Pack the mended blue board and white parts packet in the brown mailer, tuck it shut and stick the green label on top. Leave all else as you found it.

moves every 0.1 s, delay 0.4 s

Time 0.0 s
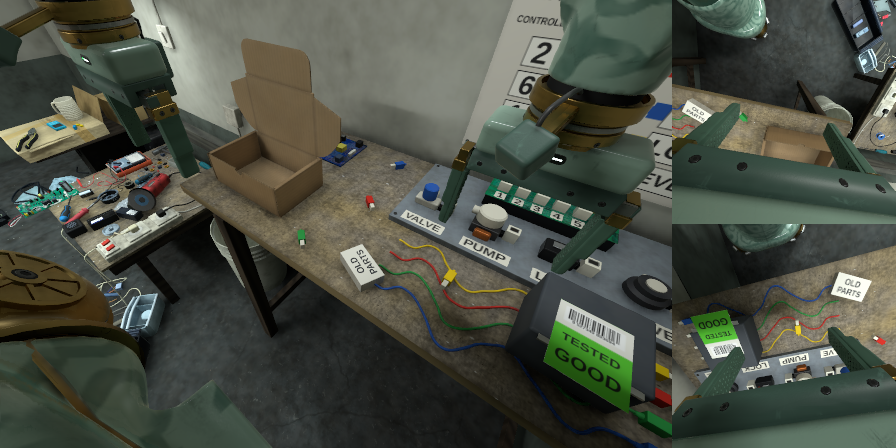C546 R553560301500600500421500562110e595507243 L451551329500600500422500563110e396492281 E538545

hold
R500498499 L500498499
R499493499e497492498 L499493499e503489495
R499487499e495485496 L499488499e504479493
R499482498e493480494 L499483498501500500500e503474495
R499478498501500500500e493477494 L499478498e502472495
R499474499e492475493 L499474499e503471495
R500476500e491476494 L500475499e502473497
R500477500e491477495 L500478499e501475498
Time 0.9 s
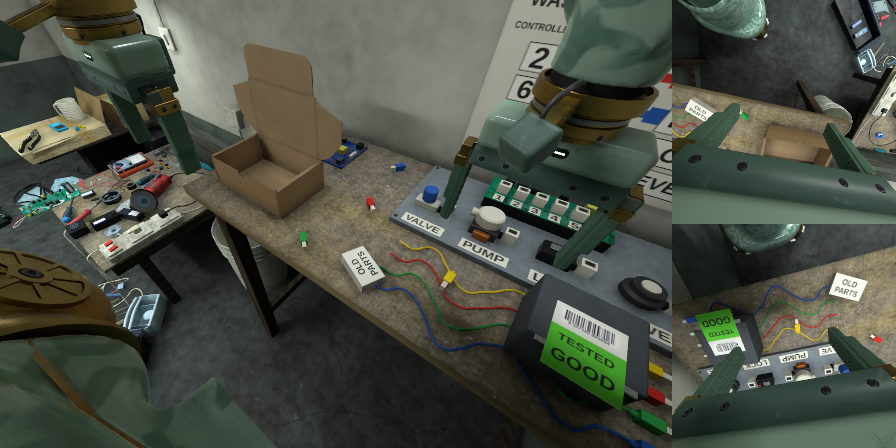C546 R553560302500600500421500562110e595507243 L452550330500600500422500563110e399491281 E538545

R500479500e492479496 L500479500e500477499
R500481499e493481496 L500480500e499478500
R500481499e493481496 L500480500e499478500
R500480500e493481497 L500481500e499478500
R499480500e493480497 L500480500e500478500
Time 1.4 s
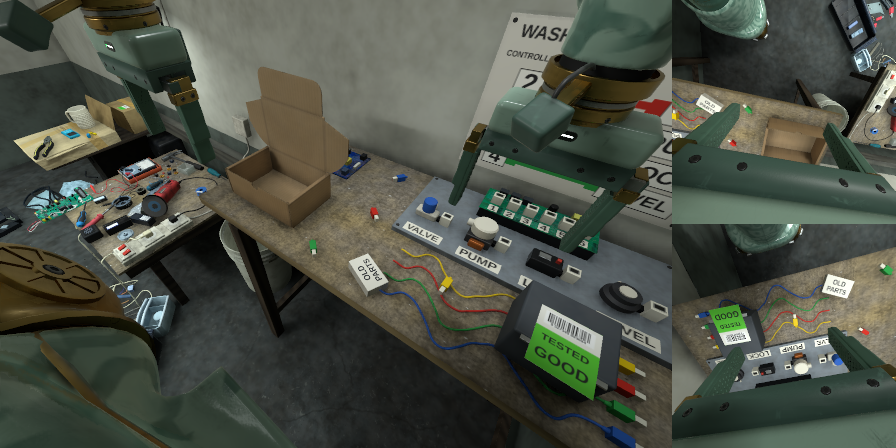C546 R557558307500600501421500562110e594505245 L455549334500600500422500563110e404487283 E538545

R500481499e493480497 L500481500e499478500
R500480499e494480497 L500480499e499478500
R500479500e493480497 L500479499e499478499
R500480500e493480497 L500479500e500478499
R500480500e494481498 L500480500e500479500
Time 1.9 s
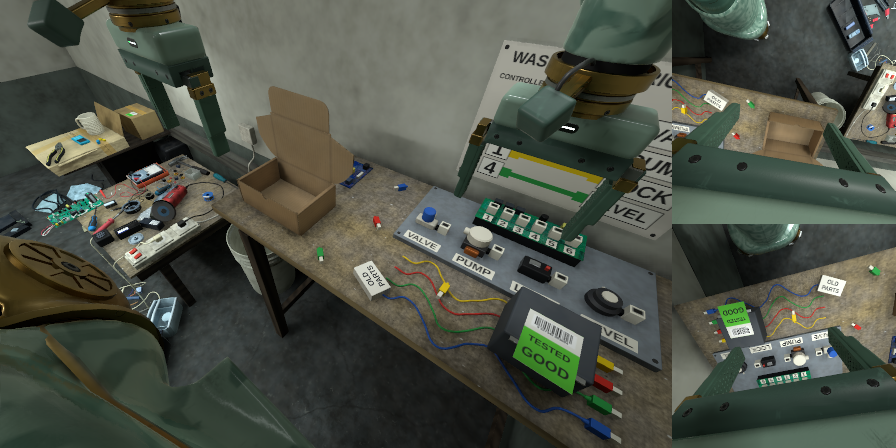C546 R560559311500600501421500562110e593505247 L458549339500600500422500563110e407486288 E538545

R500481500e494481498 L500481500e500479501
R500481500e494481498 L500481500e500479501
R500480500e494481498 L500480500e500479501
R500480499e494481498 L501479500e500479501
R500481500e494481498 L501481500e501479501
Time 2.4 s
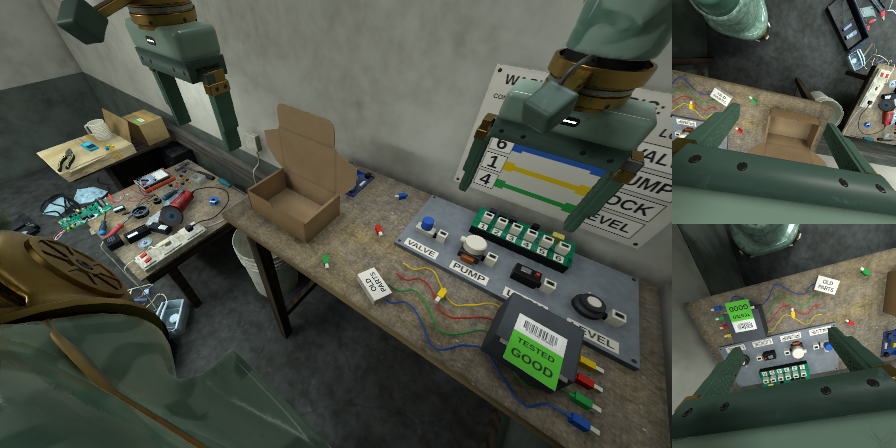C546 R563559314500600501421500562110e593506248 L461549342500600500422500563110e410485291 E538545

R500484500500500500500e495483499 L500485500e500481502
R501489500e497486500 L500489500500500500500e499484503
L500494500e500491503
R500499500500500500500
hold
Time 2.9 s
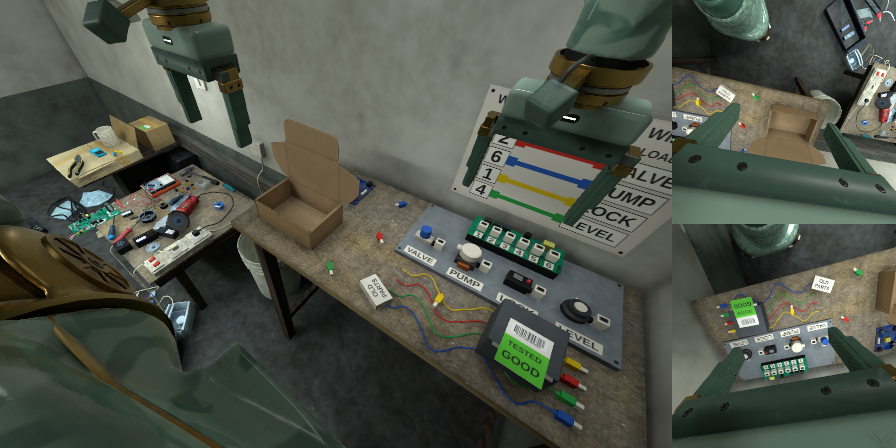C546 R566560317500600501421500562110e592506250 L464550345500600500422500563110e413485295 E538545

hold
hold
hold
B501501501
B503505505
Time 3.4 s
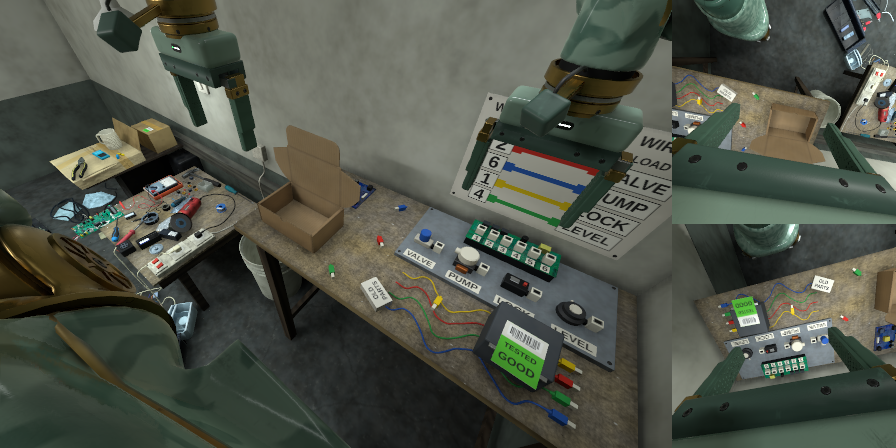C546 R566562318500600500421500562110e592506251 L465552346500600500422500563110e413484297 E538545

B506511510
B510516515
B513521520
B515525525
B518530529
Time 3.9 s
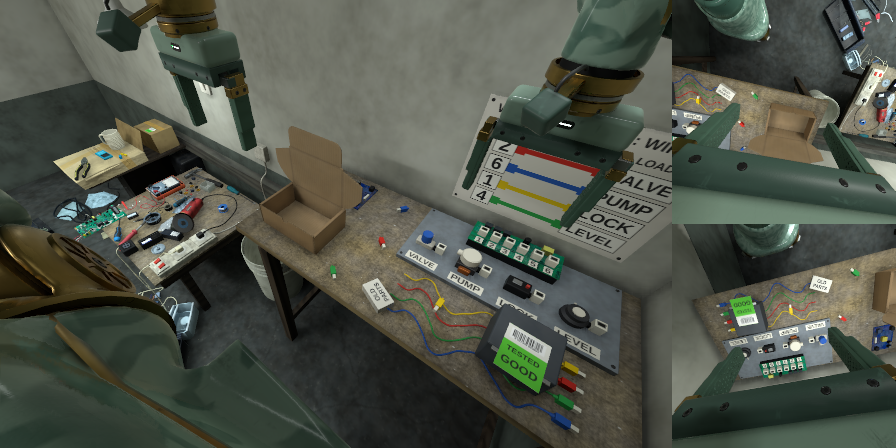C545 R566562319500600501422500562110e592506251 L465552347500600500422500563110e413484297 E538545

B520534533
B522538536
B524541539
B526543541
B527545543
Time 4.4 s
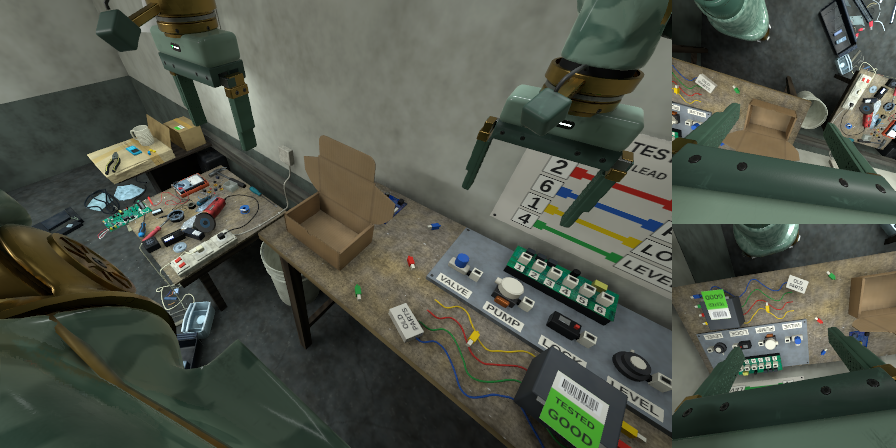C545 R566562319500600501421500562110e592506248 L465552347500600500422500563110e415484296 E538545

B527547545
L499500500 B527548545
B527548545
B527547544
B527546543
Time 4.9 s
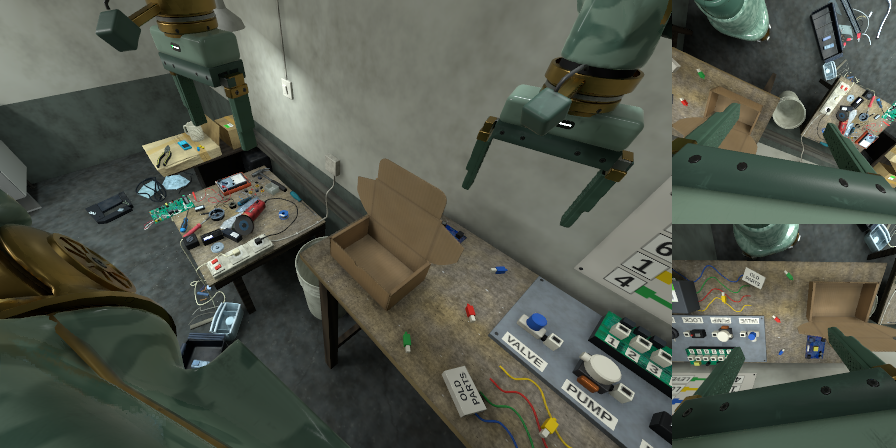C546 R566562318500600500421500562110e593506247 L465552346500600500422500563110e415484295 E538545

B526544542
B524541540
B522538537
B521535533
B519531530
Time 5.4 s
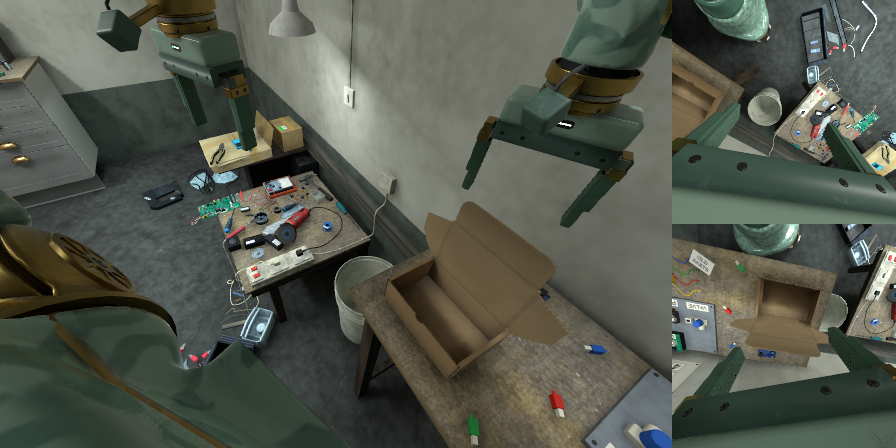C546 R566562318500600500421500562110e593506247 L465552346500600500422500563110e415484295 E538545

B516527526
B513522521
B510517516
B507512511
B504506506
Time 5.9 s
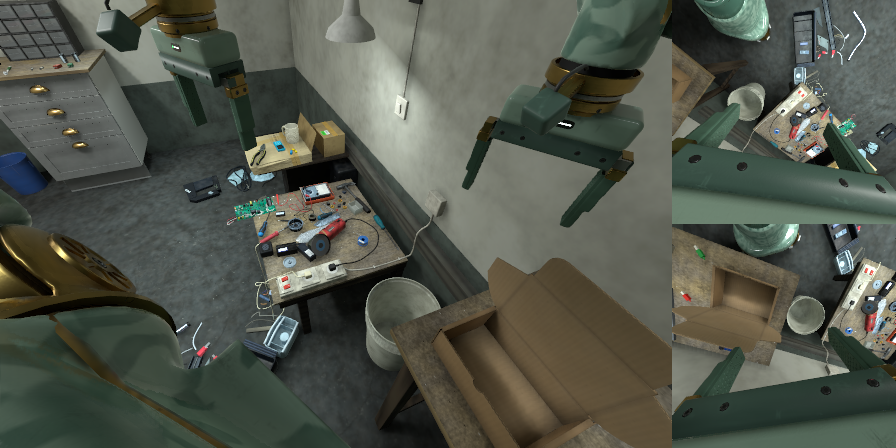C546 R566562318500600500421500562110e593506248 L465552346500600500422500563110e415484296 E538545

hold
hold
hold
hold
hold
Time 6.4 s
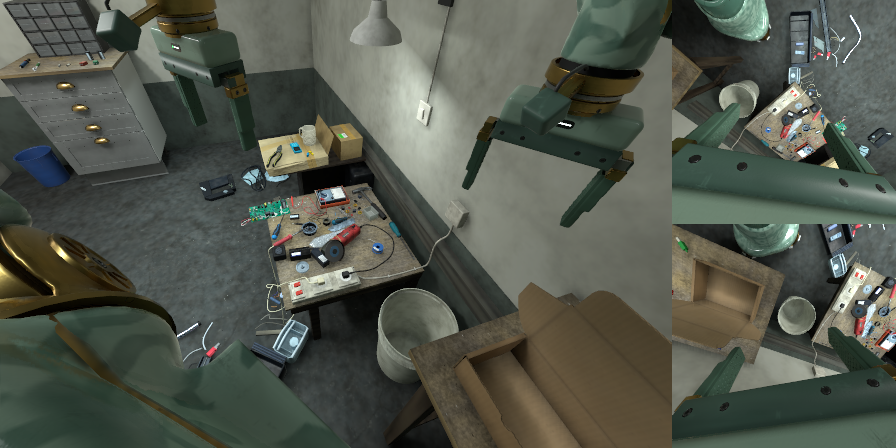C546 R566562318500600500422500562110e592506250 L465552346500600500422500563110e414484296 E538545

hold
hold
E499500
E485499
E457497
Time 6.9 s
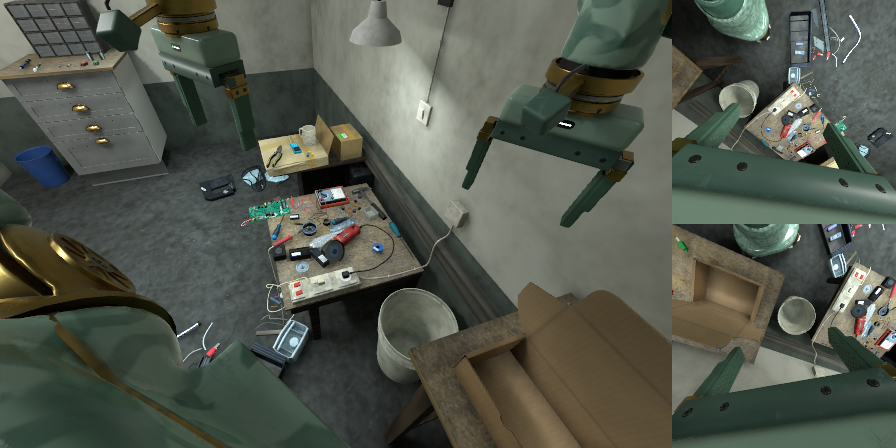C546 R566562318500600500421500562110e592506251 L465552346500600500422500563110e413484297 E538545

E423495
E393494
E374493
E370493
E383493
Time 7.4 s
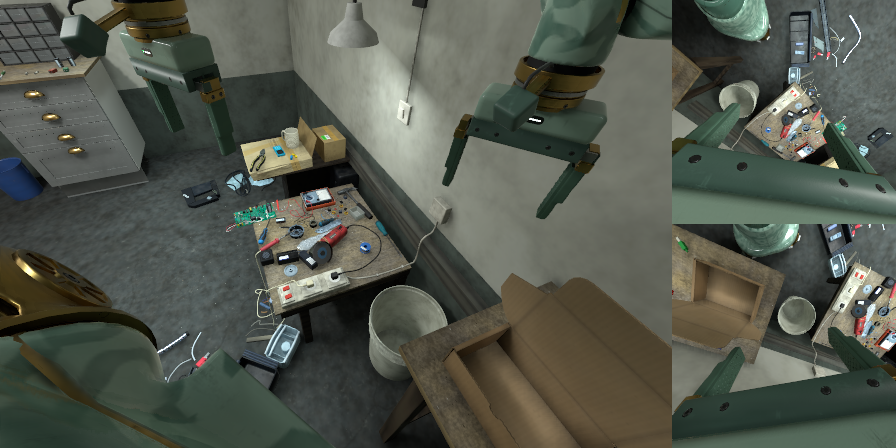C545 R557562324500600500416500554110e589506260 L453552342500600500416500554110e407484287 E532545

E409495
E445497
hold
hold
hold
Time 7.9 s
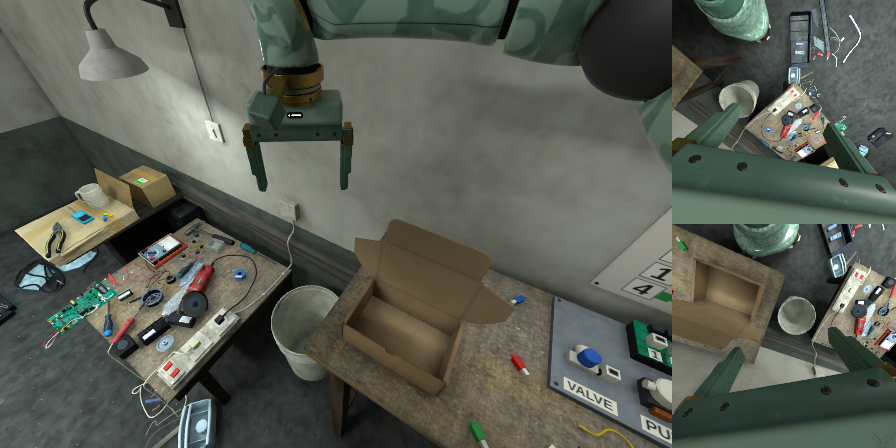C543 R490563336500600500400500491110e554507304 L396553287500600500400500492110e393485215 E495543

hold
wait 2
R503509496492508504500 L491503491499499501500e491511493
R505519493483516509500 L481506483498497501500e483522486
R505521494480519510500 L478508481498497501500e484523485
R504518494480520510500 L479509481497498501500e491515487
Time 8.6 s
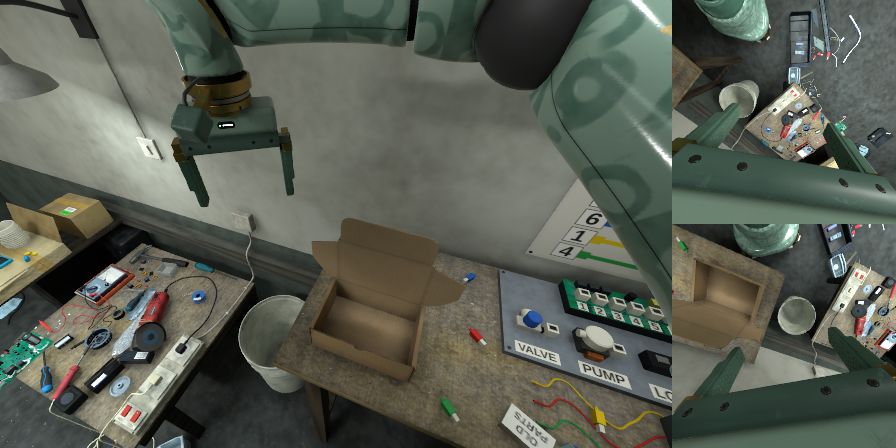C543 R475563333500600500402500478110e544507310 L389553271500600500402500479110e396485200 E487542

R503514494480520510500 L480510479497498501500e496510488
R502512495480519509500 L481511479497498500500e497509488
R501510497480520509500 L483513479497499499500
R500507499480520509500 L484516479497499499500
R501504501480520509500 L487518480497499498500
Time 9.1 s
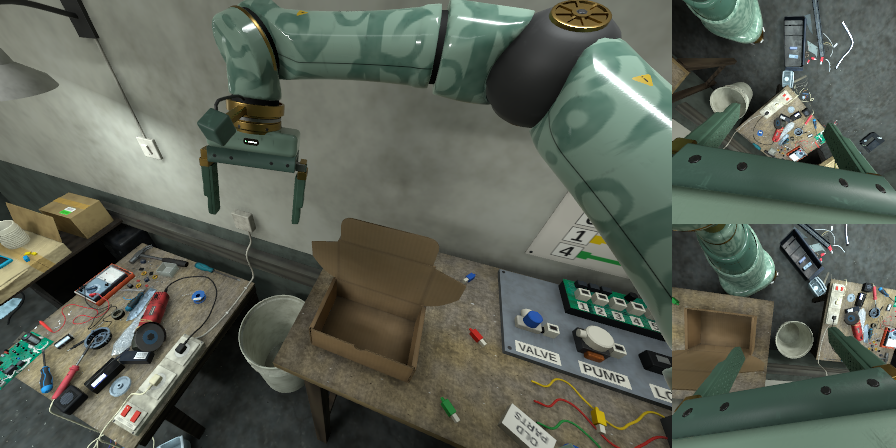C543 R477571330482595476402484508110e554519317 L381556264499600497403498475110e390494194 E487542

R501502503480520508500 L489519481497500497500
R500500505480520508500 L492521483498501495500
R499497507481520508500 L494524485498502494500
R499494509481520508500 L497525487498502493500
R499491511480521508500 L500526488498502492500
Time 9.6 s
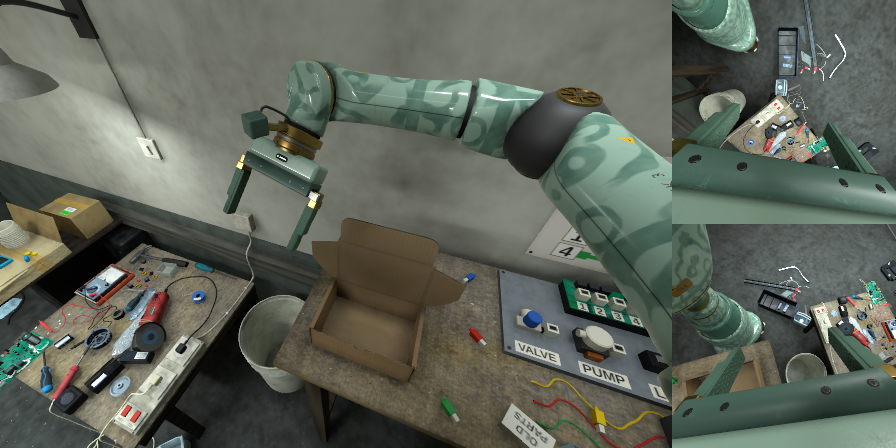C543 R477576329453576455417479551110e567536321 L371565253502600492404499473110e388499187 E487542

R499487514480520508500 L502527491499502491500
R499484516480520509500 L505528493499503491500
R499483519480520509500 L506528495499504491500e489518504
R500481520480519509500 L508527498499504491500e489518506
R501481522480519509500 L509527500499504491500e489519508
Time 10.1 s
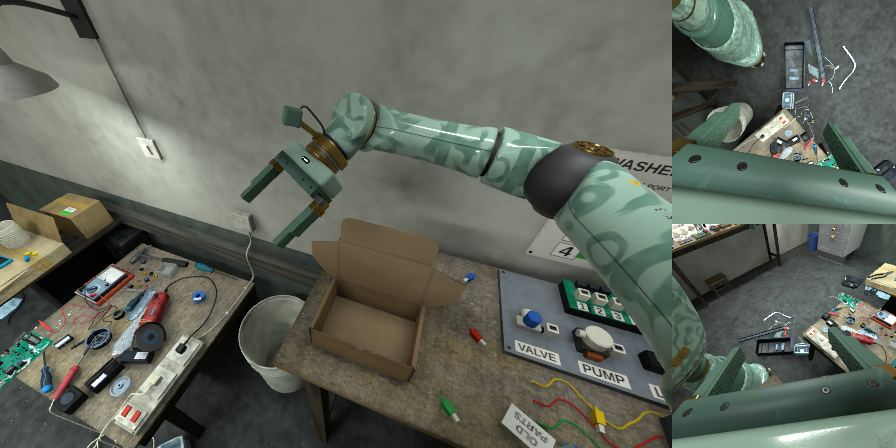C543 R477574333425550456447494584110e579550320 L369578245514598488404511476110e385507185 E487542

R502482525480519509500e511510495 L510527501498505491500
R502481527479519509500e509508495 L512526502499506491500
R503482529479518509500e508508495 L513526504499506491500
R505483529479517510500e506507496 L514524506499507491500
R506483530478517510500e506505496 L515523507499507492500
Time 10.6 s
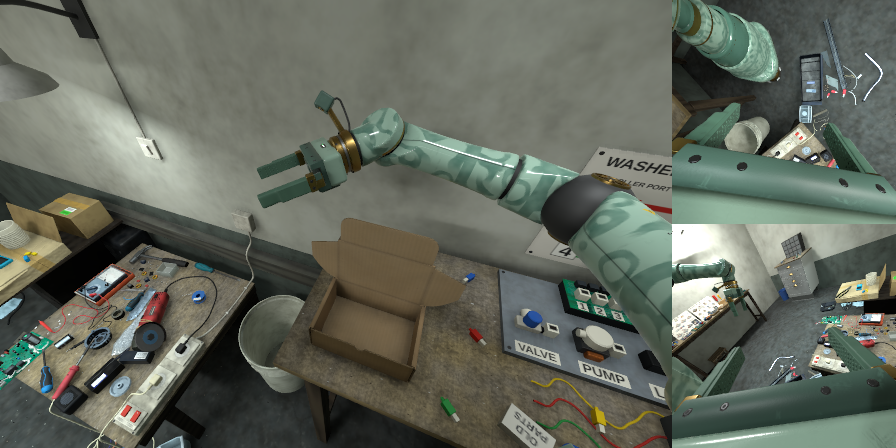C543 R477565344406522475480523595110e587558317 L372593243531594485406528482110e379516188 E487542

R508484531478517510500e505504497 L516521509500507492500
R509486532478517510500e504503498 L517519510500507492500
R509489532478516509500 L516517511500507493500
R509492531477515509500 L516516512501508493500
R510496529477515510500 L516514513501508494500
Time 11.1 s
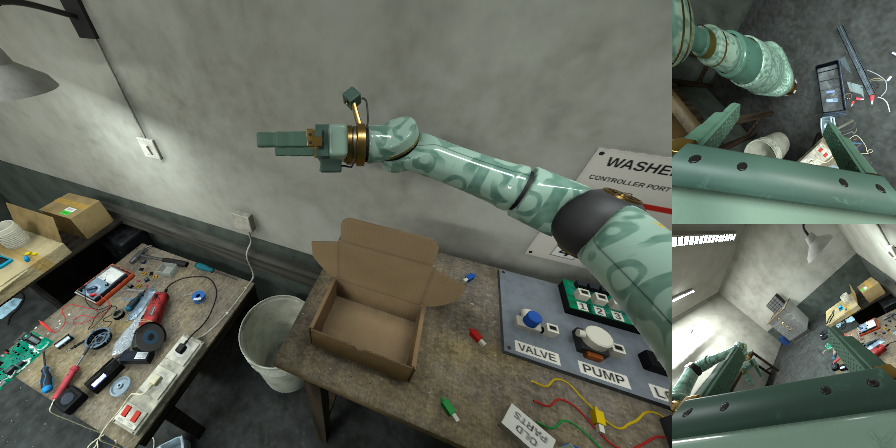C543 R479555360400500505504559581110e591562314 L380608246544587477410544493110e373528195 E487542

R511500528477515510500 L517512514502508494500
R512504527477515510500 L516510515503508494500
R513505526477515510500 L516508516503509495500
R514508523477514510500 L516507517503510495500
R515512521476514510500 L515506518504510496500
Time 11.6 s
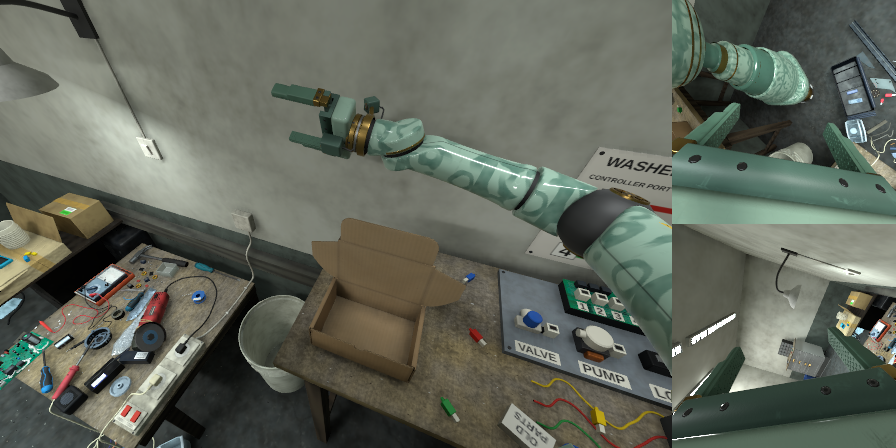C543 R485550378408490537509589545110e592561314 L389617252552580471417556506110e369541203 E487542

R516515519476514510500 L514504520505510496500
R516516515477514510500 L514502520505510496500
R515519511477514510500 L512501519506510497500
R513522507476513510500 L511500519506510498500
R508523501476512511500 L510499519507510498500
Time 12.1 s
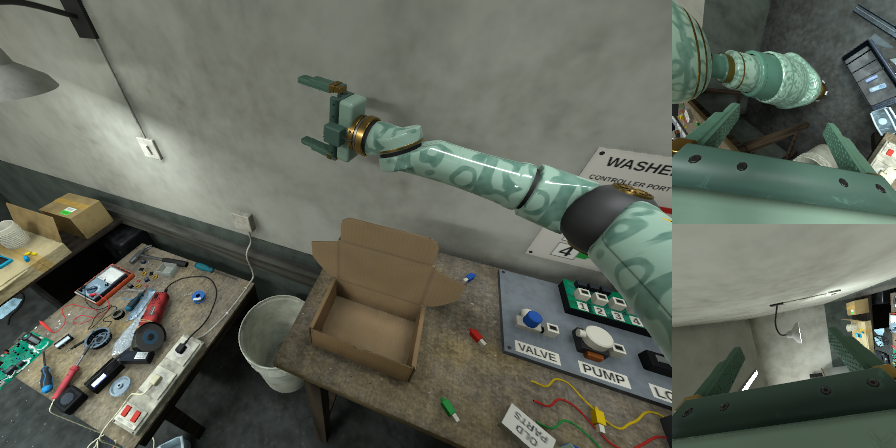C543 R492554391423496564495600501110e593559314 L397622261555576466426563524110e369554212 E487542

R506524497476511511500 L509499518507510498500
R506527494475511510500 L508498518507510499500
R508529493475512509500 L507497518508510499500
R513532494475514508500 L507496518508509499500
R518534495476515507500e501503499 L507496517508509499500
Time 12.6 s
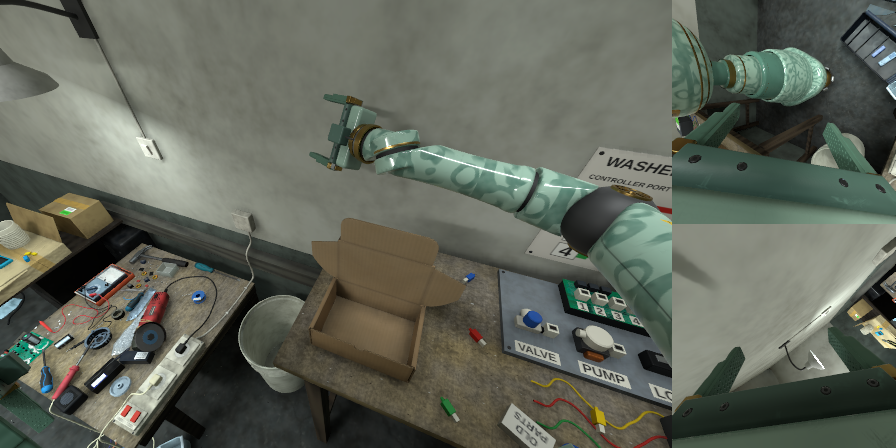C543 R500565396441515579470587462110e592561314 L404622272552577464437564544110e371563222 E487542

R523536496477516506500e503502498 L506495517509509498500
R528537497477517505500 L505495516509508498500
R530537497477518505500 L505495516509507499500
R531537496478519505500 L504494516509507499500
R532535496479520504500 L504494515510507499500
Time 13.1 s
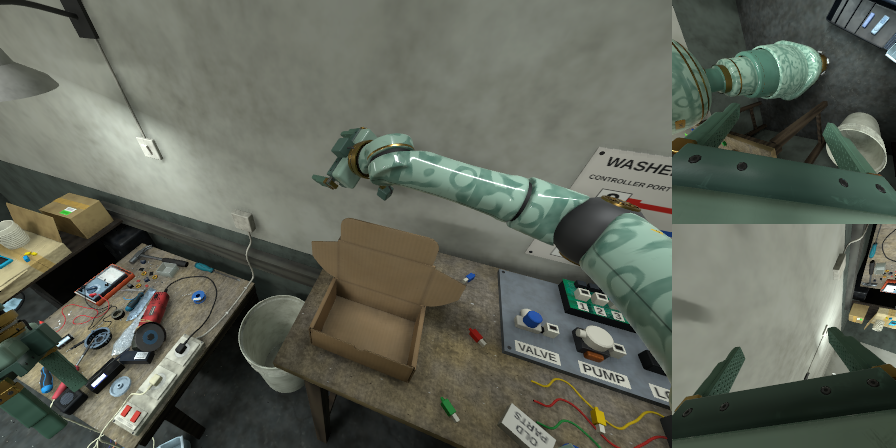C543 R506583393456543579443555439110e592564314 L408621282547581466449557564110e373567229 E487542

R533533496480520504500 L504493514511507499500
R534529495480521504500 L503493513511507499500
R536526494481522503500 L502492513511506499500
R536522493482522503500 L501492511511505499500
R535520492482523503500 L500491510511504499500
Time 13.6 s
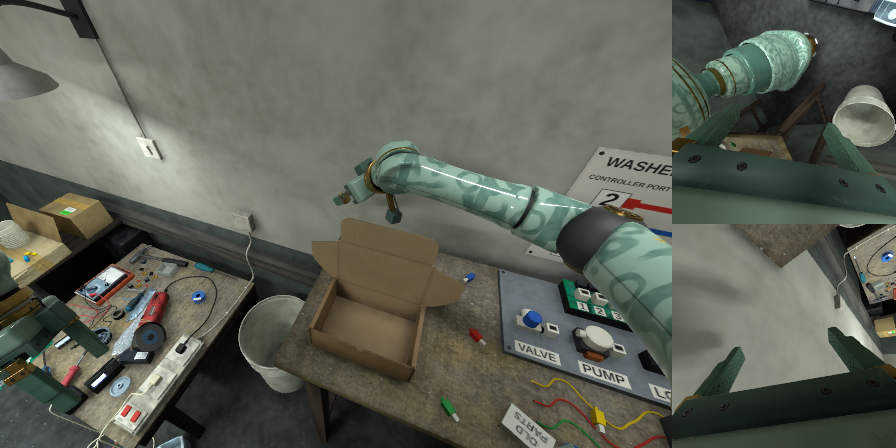C543 R523603391477570567418522448110e593567312 L410618291546585474461546580110e375569234 E487542

R533517489482523503500e502495501 L498491509511504500500
R531516486482523503500e502495501 L496490508512504501500
R527518481482522503500e502498500 L495490506512503501500
R521521475481522503500 L493489505511503501500
R514525468480521503500 L490488503511503502500
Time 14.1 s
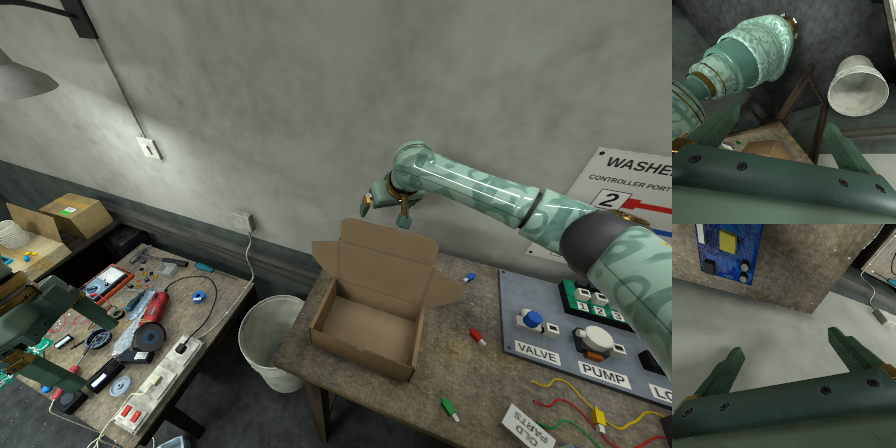C543 R542617387494589544401502483110e595567311 L411614298545588487471528592110e375570234 E487542

R507526466480519502500 L489489502511502503500
R503516478487511501500 L493493501507501502500
R500505492
hold
hold
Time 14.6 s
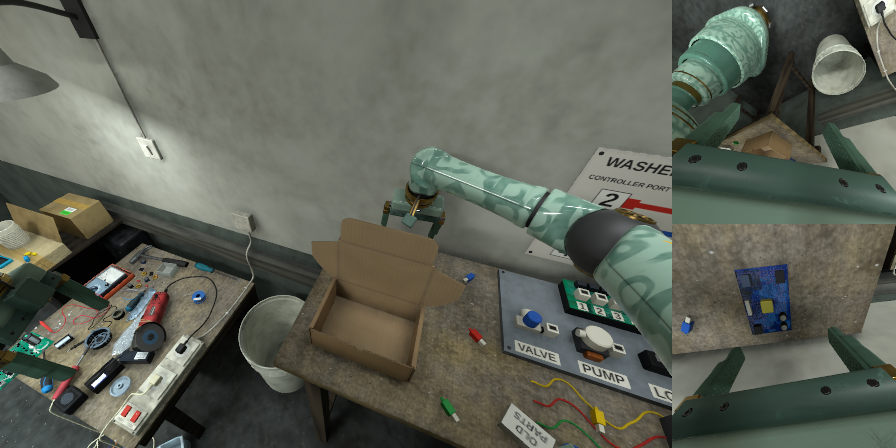C543 R555629375500599511404497527110e596567310 L408608302543590504477506597110e373569228 E487542

R505519502
R510539504500499500500
R508545503
R505541502
R502531501
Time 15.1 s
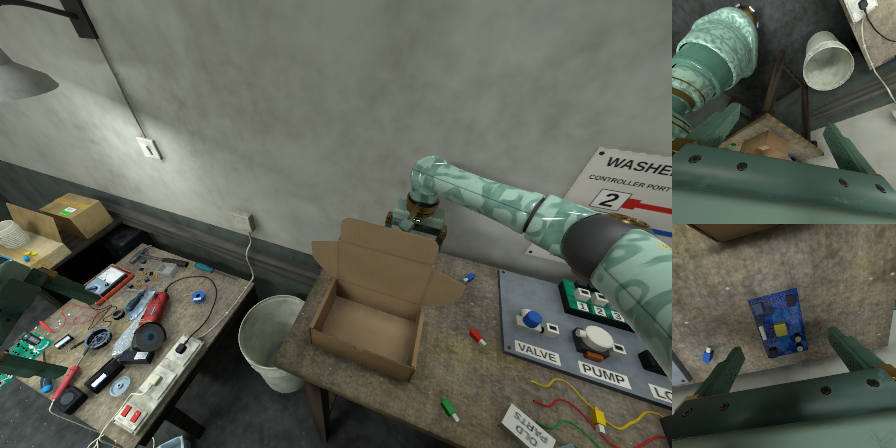C543 R556633369500600500407500536110e596568310 L406606302541591510478500598110e373568226 E487542

R501521500
R500510500
hold
R500502500501500500473
hold
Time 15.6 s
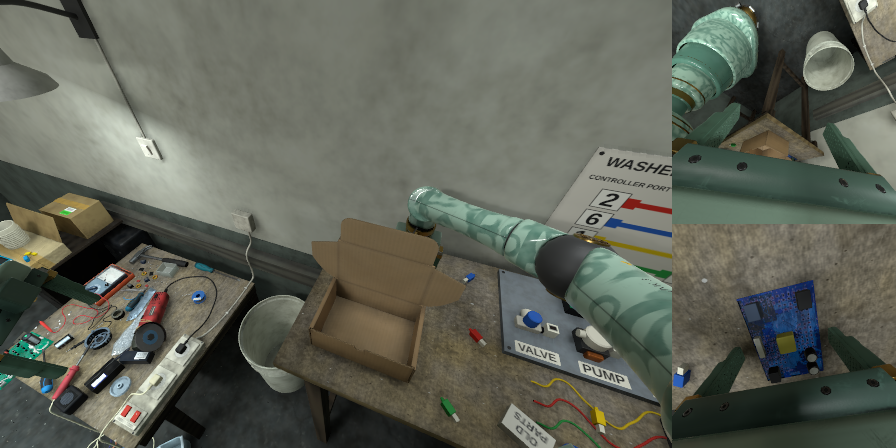C543 R559654371500600499407500536110e589577309 L406606302541591509478500598110e373568226 E487542

R499502500
hold
hold
R499502500500500501490
hold
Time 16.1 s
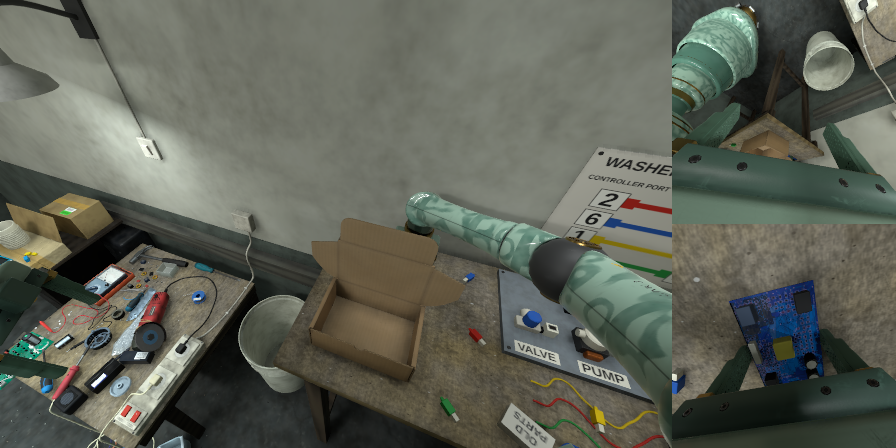C543 R560656371501600500407501536089e588578309 L406606302541591510478500598110e373568226 E487542

L500500500
hold
R499494499
R499479499
R504464499
R511454496
R521455492
R533464488
R541472484
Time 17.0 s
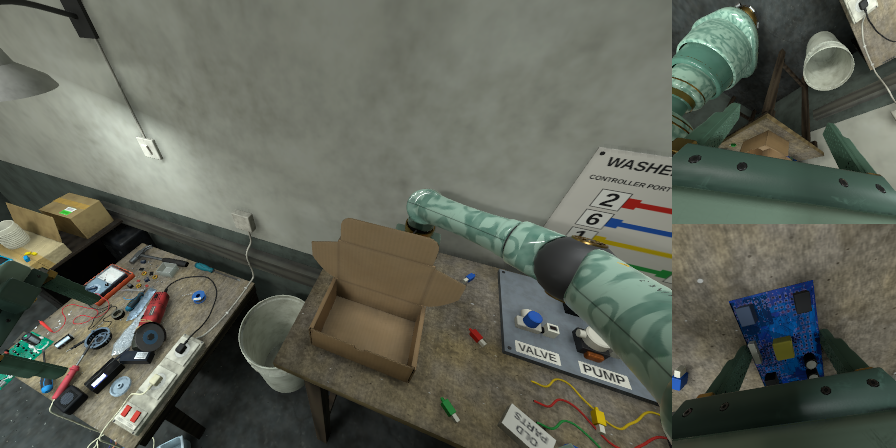C543 R559652371500600500407500536089e590577309 L406606302541591509478500598110e373568226 E487542

R544474483
R545475483
R545475483500499500500
R545475483
R545475483
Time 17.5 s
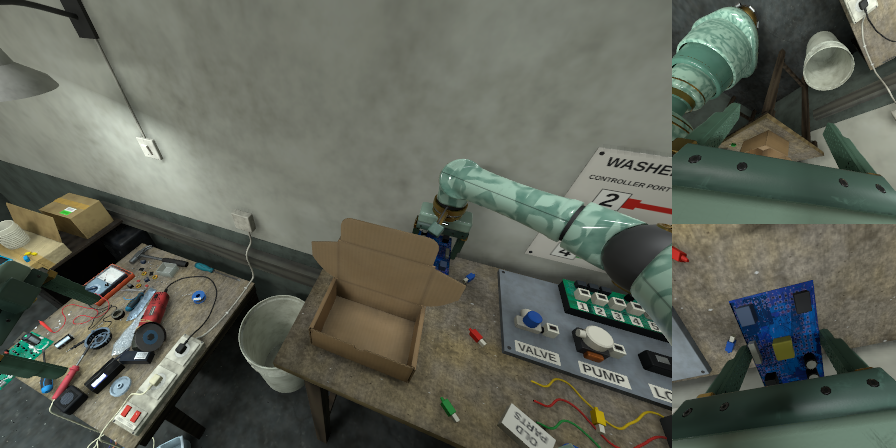C543 R572632365500600501407500536089e608567303 L406606302541591509478500598110e373568226 E487542

R535481486
R517491493
R504497498
hold
R500499500
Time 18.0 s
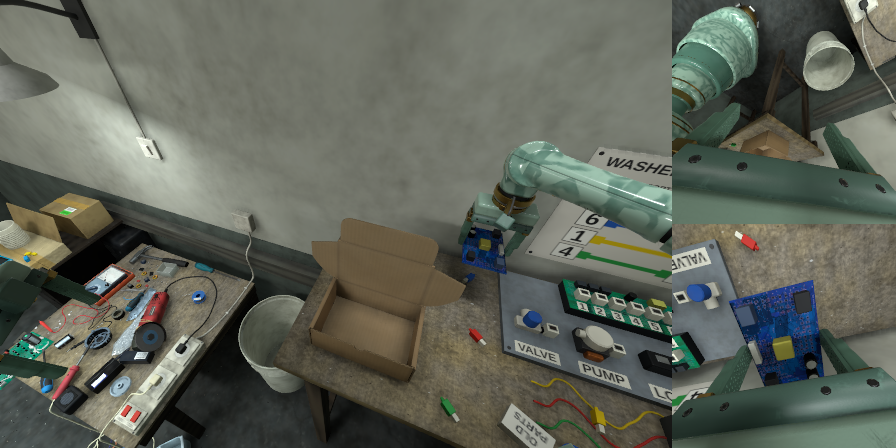C543 R596618356500600501406499535089e625558290 L406606302541591509478500598110e373568226 E487542

B500501497
B498504488
B497509475
B496513462
B494516451
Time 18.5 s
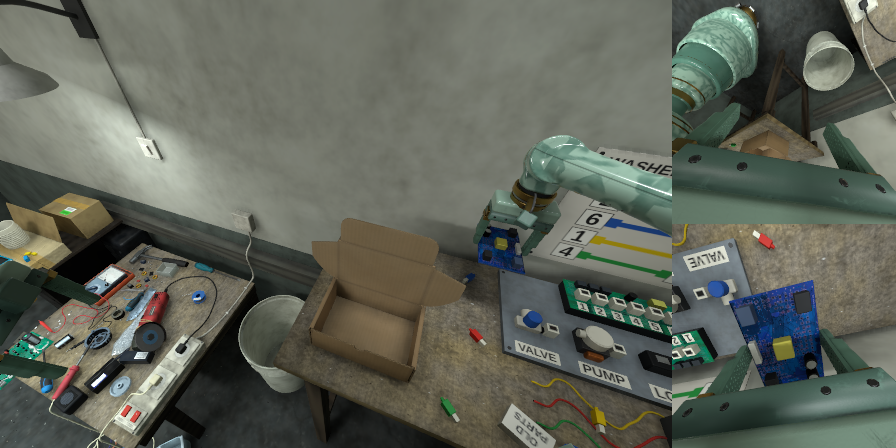C543 R601616354500600500406500535089e628556288 L406606302541591509478500598110e373568226 E487542

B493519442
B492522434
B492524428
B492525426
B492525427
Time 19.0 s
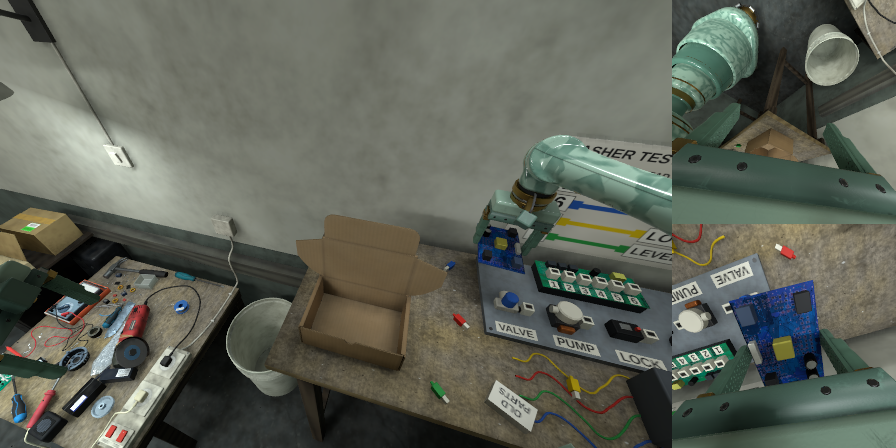C543 R601616354500600500406500535089e628556284 L406606302541591509478500598110e372568229 E487542

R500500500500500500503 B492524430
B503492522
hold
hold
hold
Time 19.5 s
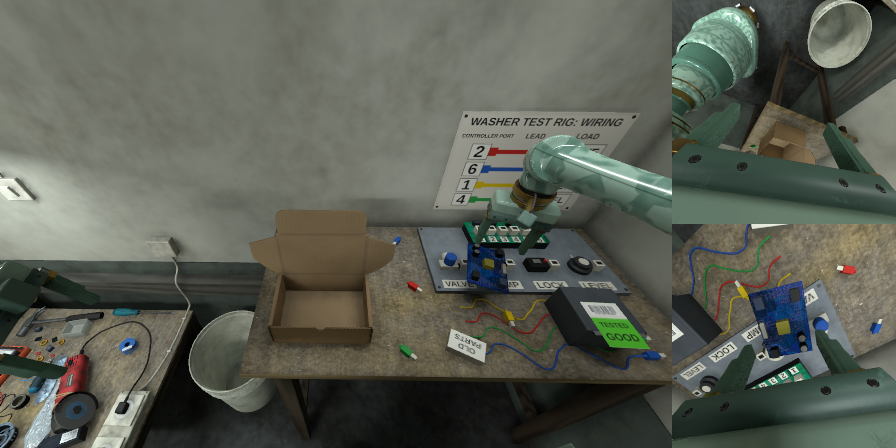C543 R601616354500600500406500535079e628556288 L406606302541591509478500598110e373568226 E487542

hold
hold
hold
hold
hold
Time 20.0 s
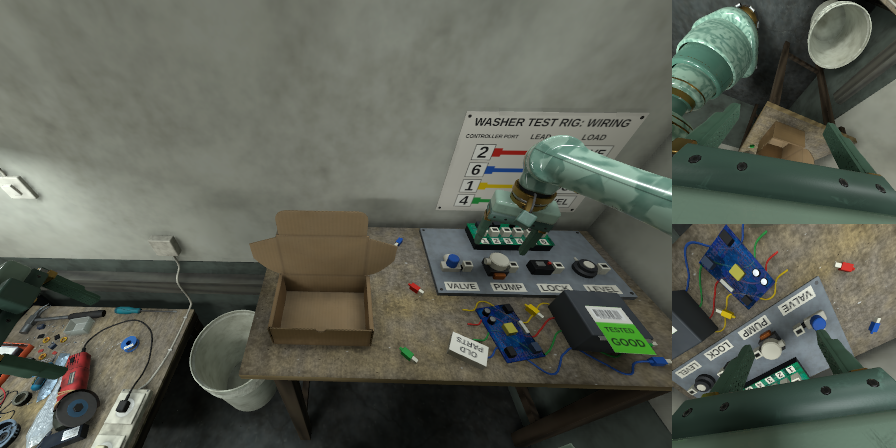C543 R600616354500600500406500535082e627556287 L406606302541591509478500598110e372568225 E487542

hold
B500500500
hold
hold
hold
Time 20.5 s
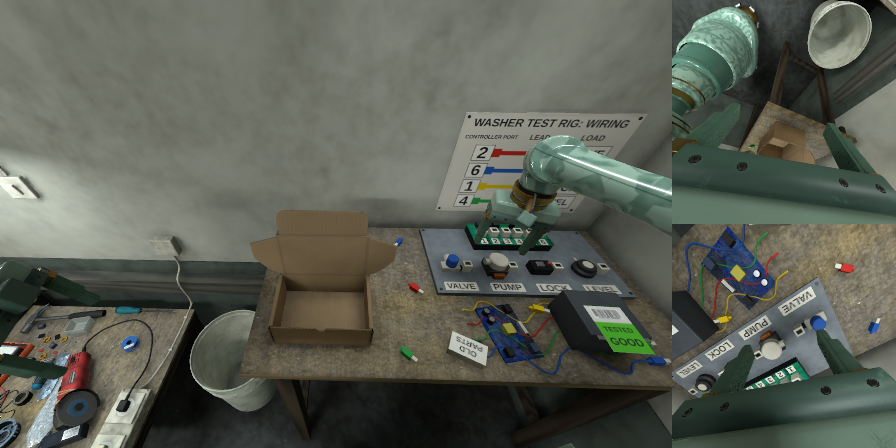C543 R601616354500600500406500535082e627556288 L406606302541591509478500598110e373568226 E487542

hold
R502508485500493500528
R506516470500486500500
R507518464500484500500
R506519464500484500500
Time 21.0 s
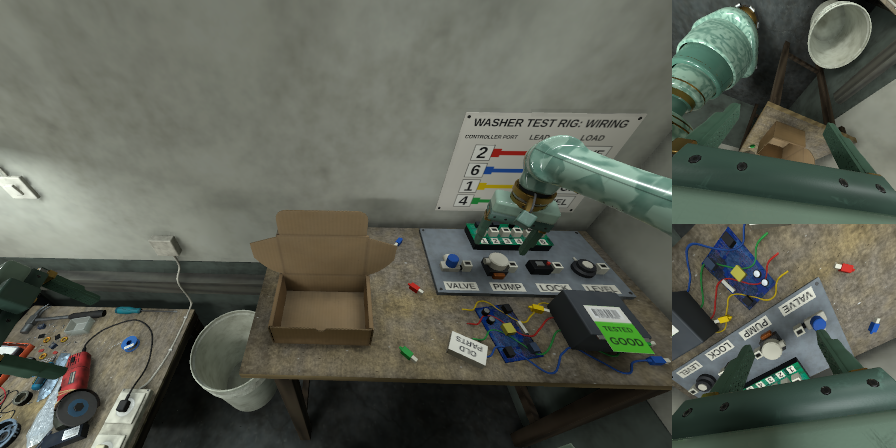C543 R601616354500600500406500535082e627556288 L406606302541591509478500598110e373568226 E487542

R506519465500485500500
R506519465500485500500
R506519465500484500500
R506517468500485500500
R504510480500491500500
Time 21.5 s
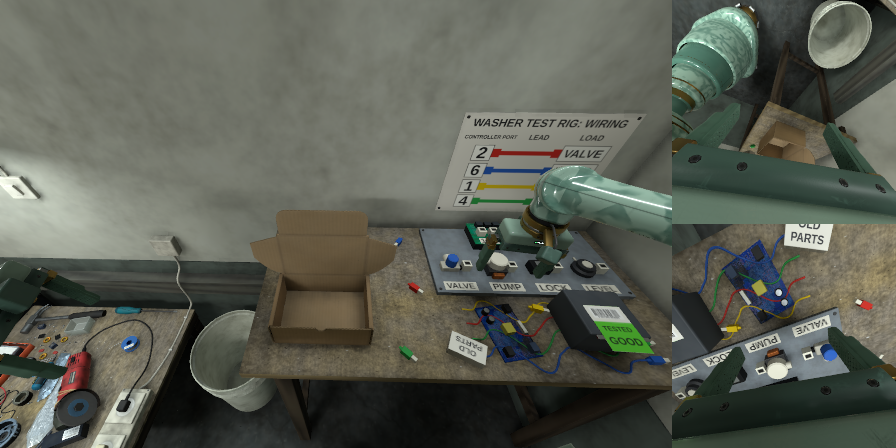C543 R603624340500600500401500513110e634553277 L406606302541591510478500598110e373568226 E487542

R501503493
hold
hold
R504519500500499500500
R506539501
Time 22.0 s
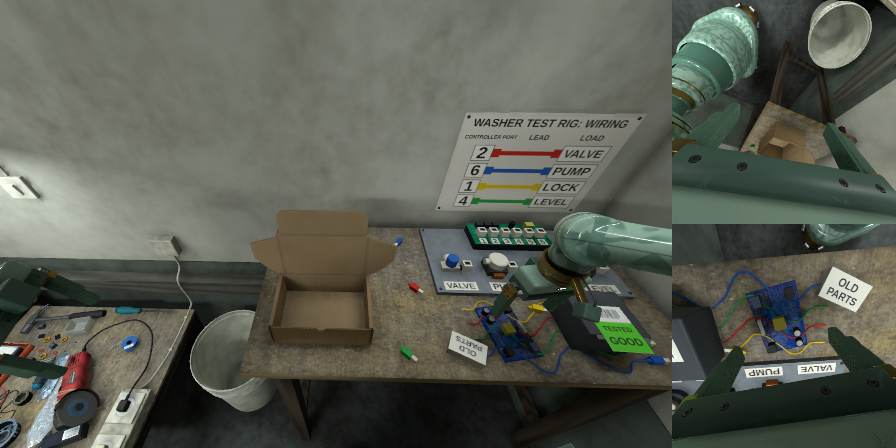C543 R605633323500600501401500487110e639547268 L406606302541591510478500598110e373568226 E487542

R505545501500499500500
R503541500
R501531499
R500520499
R500510500
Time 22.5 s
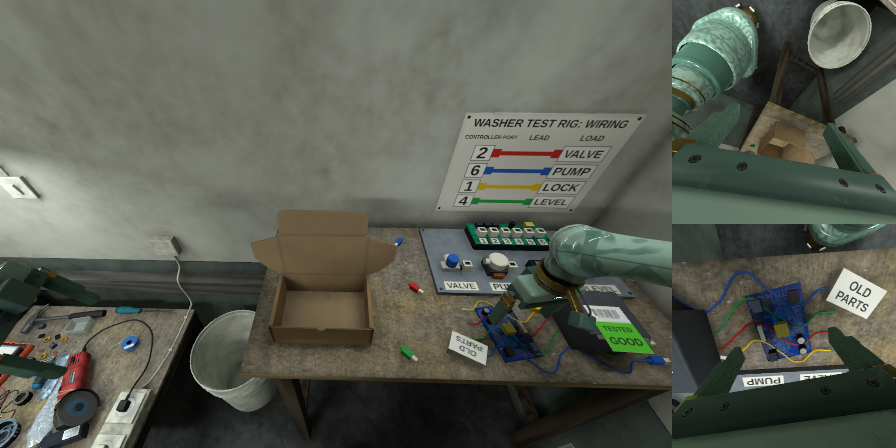C543 R607641323500600500401500486110e638550270 L406606302541591510478500598110e373568226 E487542

hold
R500503500500500501473
hold
R500502500
hold
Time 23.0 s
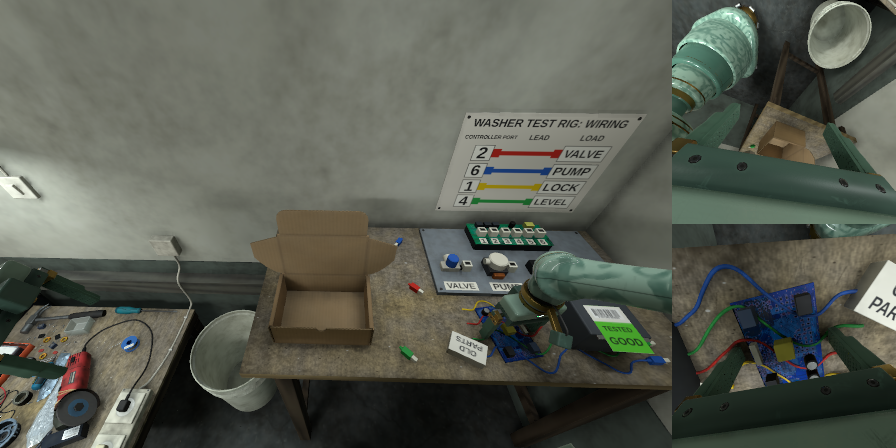C543 R608655324501600500401501485110e635558273 L406606302541591510478500598110e373568226 E487542

hold
hold
R500487499500500501490
R499472499
R493461498499498500500
R485459496499495500500
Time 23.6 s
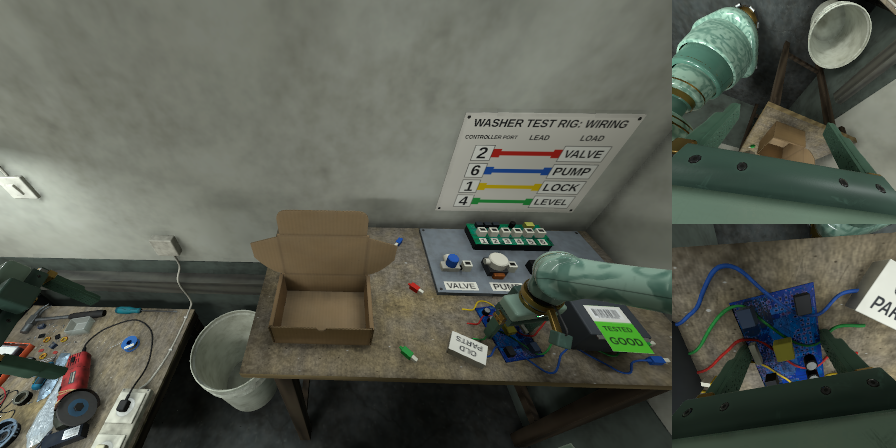C543 R608655324501600501401501486089e635558273 L406606302541591509478500598110e373568226 E487542

R475469494500490500500
R465481492500485500500
R459487491500482500500
R457489490500482500500
R456490489500483500500
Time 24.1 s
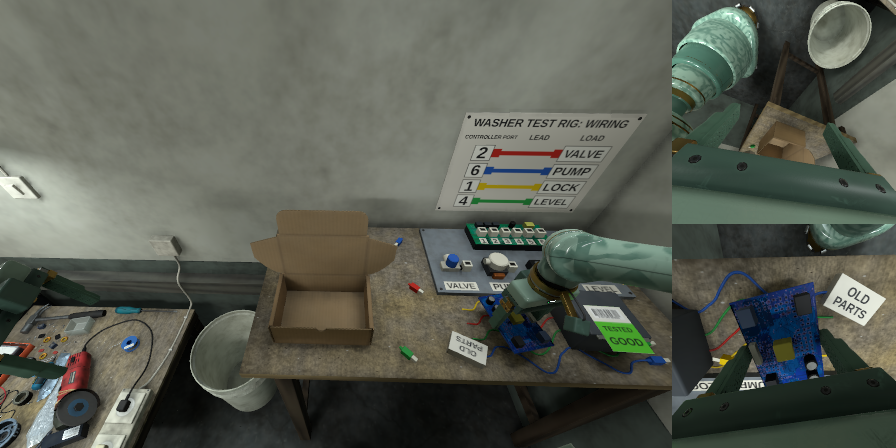C543 R603639322500600501402501480089e638550270 L406606302541591509478500598110e373568226 E487542

R456490489499483500500
R456490491499482500500e486514523
R456491492500482501500e483515524
R456492494500483501500
R457494497500483500500
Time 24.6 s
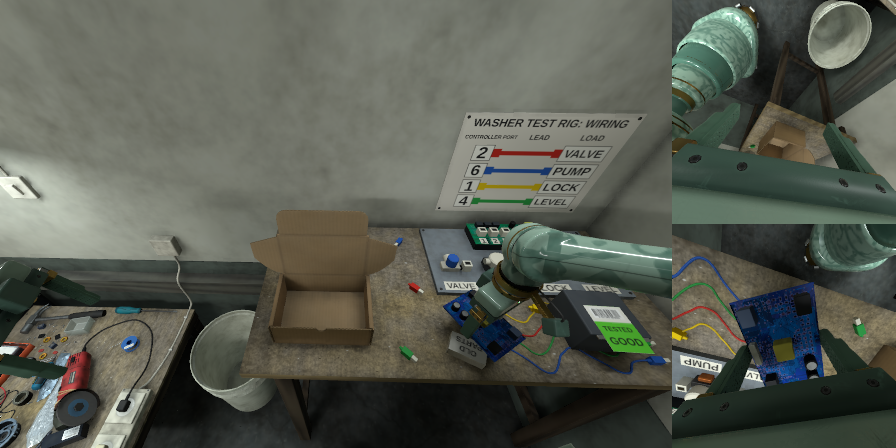C543 R580633317501600501414501449089e635555275 L406606302541591509478500598110e373568226 E487542

R457495502500483500500
R457496506500483500500
R456497509500482500500
R457498512500482500500
R457499514501483501500
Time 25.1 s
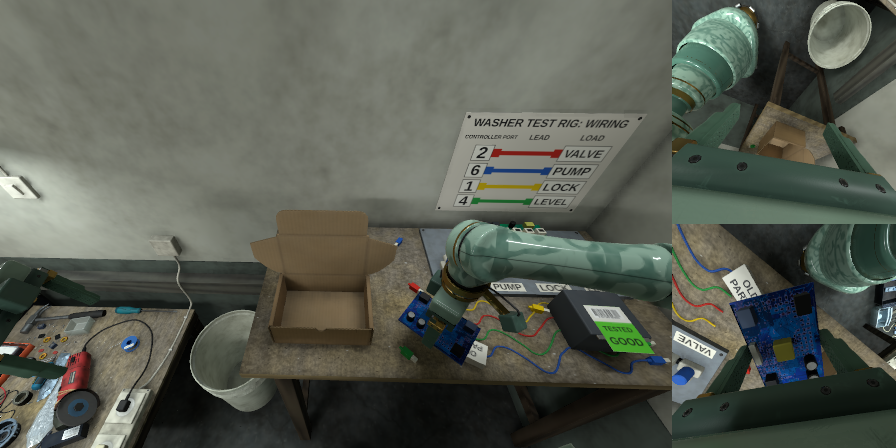C543 R556629315500600500436500424089e624565288 L406606302541591509478500598110e373568226 E487542

R457499514501483501500
R457499514501483501500
R457499514501483501500
R457499514501483500500
R460499513501484500500
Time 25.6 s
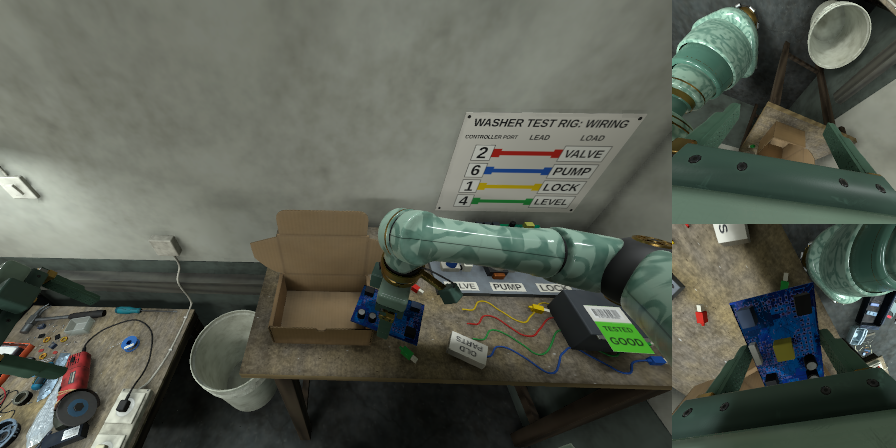C543 R532628322500600500465500406089e604573304 L406606302541591509478500598110e373568226 E487542

R476499507500490501500
R493499502
hold
hold
hold
